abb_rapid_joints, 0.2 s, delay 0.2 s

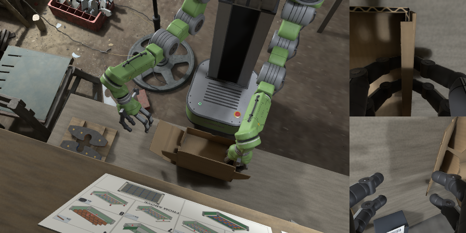R joints 20 22 62 33 80 -134 -51, 646 -280 122, 29 40 -87, -9 91 40, 64, tips 18 -40 146, 18 40 147, -18 40 147, -18 -40 147. L joints -6 23 59 24 42 -124 -41, 649 141 29, 11 0 -99, 1 100 0, 4, tips 18 9 143, 18 -11 143, -18 -11 144, -18 9 144. Torso joints 636. Base. Camera 1055 28 1400, -36 -13 -92, -31 95 -2
T_ROB_R: MoveAbsJ [20.5,22.1,62.2,32.6,79.7,-134.1,-51.2], vmax, fine, tool0;
T_ROB_R: g_MoveTo 64.5;
T_ROB_R: Set_thumb [18.0,-40.0,146.4];
T_ROB_R: Set_index [18.4,40.5,146.6];
T_ROB_R: Set_middle [-18.4,40.1,146.8];
T_ROB_R: Set_ring [-18.4,-39.9,146.6];
T_ROB_L: MoveAbsJ [-6.0,23.5,58.6,24.0,42.4,-123.9,-41.5], vmax, fine, tool0;
T_ROB_L: g_MoveTo 4.4;
T_ROB_L: Set_thumb [18.5,9.1,143.3];
T_ROB_L: Set_index [18.4,-11.4,142.8];
T_ROB_L: Set_middle [-18.4,-10.5,143.8];
T_ROB_L: Set_ring [-18.4,9.2,143.8];
Set_torso [636.1];
Set_base [0.0,0.0,0.0];

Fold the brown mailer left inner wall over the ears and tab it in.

T_ROB_R: MoveAbsJ [20.1,24.9,58.0,30.1,78.1,-133.5,-51.9], vmax, fine, tool0;
T_ROB_R: g_MoveTo 64.4;
T_ROB_R: Set_thumb [18.0,-40.0,145.9];
T_ROB_R: Set_index [18.4,40.6,146.6];
T_ROB_R: Set_middle [-18.4,40.0,146.9];
T_ROB_R: Set_ring [-18.4,-39.6,147.0];
T_ROB_L: MoveAbsJ [-6.0,23.6,58.4,23.8,42.3,-123.9,-41.5], vmax, fine, tool0;
T_ROB_L: g_MoveTo 0.0;
T_ROB_L: Set_thumb [18.5,0.2,139.2];
T_ROB_L: Set_index [18.4,0.8,137.4];
T_ROB_L: Set_middle [-18.4,7.9,135.2];
T_ROB_L: Set_ring [-18.4,-8.6,135.5];
Set_base [-0.1,0.0,0.0];
